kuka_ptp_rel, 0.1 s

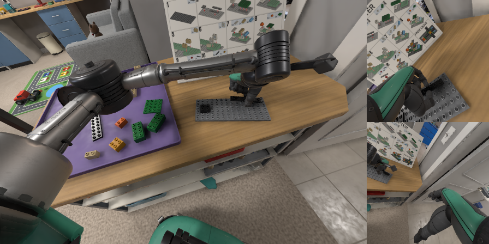R joints 93 86 -16 130 -80 106 -136, 390 -302 278, 0 0 -100, 100 -1 0, 96, tips 15 -12 123, 21 106 124, 4 106 125, -13 107 122, -28 104 102. L joints 100 21 -81 101 45 -96 88, 588 -7 18, -1 -1 -100, -97 -23 1, 4, tips 18 -32 107, 18 -58 108, 7 -45 62, -10 -42 56, -22 -41 51. Torso joints 88. Base. Camera 233 33 347, 53 30 -79, 34 -93 -13

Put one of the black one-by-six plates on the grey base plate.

R: PTP_REL {A1 0.01, A2 -0.05, A3 -0.01, A4 0.00, A5 -0.03, A6 0.04, A7 0.02}
L: GRIP(0.0)
